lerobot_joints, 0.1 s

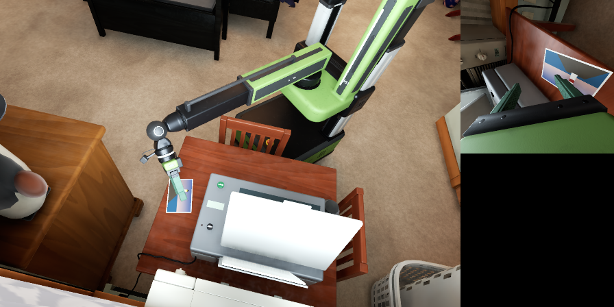R joints -2 263 47 -85 5, 851 211 73, 7 73 -68, -6 -68 -73, 84. Torso joints 277. Camera 983 625 1053, -34 -41 -85, -84 54 8
{"j1.pos": -1.8, "j2.pos": 263.1, "j3.pos": 46.8, "j4.pos": -84.6, "j5.pos": 5.0, "grip.pos": 77, "t1.pos": 277.3}

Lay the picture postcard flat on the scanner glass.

{"j1.pos": -2.1, "j2.pos": 263.4, "j3.pos": 45.9, "j4.pos": -84.5, "j5.pos": 5.3, "grip.pos": 77, "t1.pos": 277.2}
